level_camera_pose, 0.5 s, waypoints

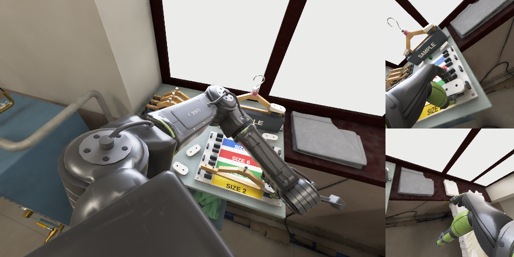R 516 241 154, 0 100 0, 81 0 59, 96, tips 15 -12 123, 21 106 124, 4 106 125, -13 107 122, -28 104 102. L 281 592 250, -2 100 2, -24 1 -97, 36, tips 15 -22 124, 23 -72 126, 7 -72 125, -10 -43 56, -22 -42 51. Base. Head 54 48. Camera 640, 0 74 67, 100 0 0
R629560288500600500581500559096t500500500i500500500m500500500r500500500l500500500 L570648312498600502476501403036t500500500i500500500m500500500r500500500l500500500 B500500500 E500500

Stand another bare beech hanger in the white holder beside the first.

L560630324498600502475501403042t500503500i500498500m500497500r500501504l500501504
